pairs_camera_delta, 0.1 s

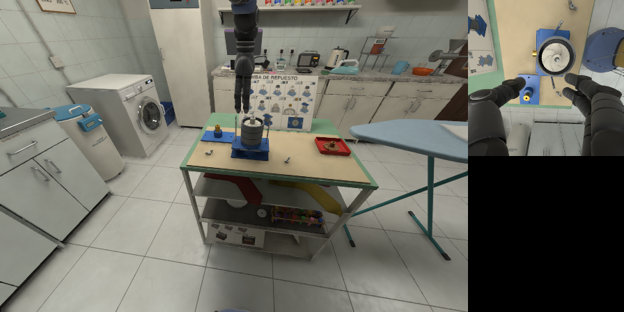R 39 -213 633, 1 78 63, -15 62 -77, 72, tips 0 -50 177, 15 44 178, -15 44 178. Base. Camera 464, 0 -78 -63

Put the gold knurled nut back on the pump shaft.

position x=-25 y=-9 z=+18 rotation rx=+0.3 ry=+0.0 rz=+0.0 grip=-21 thumb thumb_x=+0 thumb_y=+12 thumb_z=+0 index index_x=+0 index_y=-12 index_z=+0 middle middle_x=+0 middle_y=-12 middle_z=+0 | base forward=+0 left=+0 turn_left=+0.0
